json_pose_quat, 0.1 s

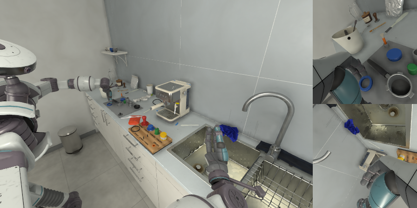R 682 -590 325, 52 48 70, 47 53 -71, 36, tips 21 30 153, 34 86 155, 9 86 155. L 674 573 76, -1 -3 -100, -24 -97 3, 78, tips 21 -9 153, 34 -107 155, 9 -108 155. Base. Camera 217 -811 696, 55 71 -45, 77 -63 -5
{"right": {"position": [0.682, -0.590, 0.325], "rotation": [0.858, -0.348, 0.165, -0.340], "gripper": 0.036, "thumb": [0.021, 0.030, 0.153], "index": [0.034, 0.086, 0.155], "middle": [0.009, 0.086, 0.155]}, "left": {"position": [0.674, 0.573, 0.076], "rotation": [0.013, 0.992, -0.123, -0.001], "gripper": 0.078, "thumb": [0.021, -0.009, 0.153], "index": [0.034, -0.107, 0.155], "middle": [0.009, -0.108, 0.155]}, "base": [0.000, 0.000, 0.000]}

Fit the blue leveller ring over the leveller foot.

{"left": {"position": [0.673, 0.586, 0.071], "rotation": [0.008, 0.996, -0.093, -0.004], "gripper": 0.079}}
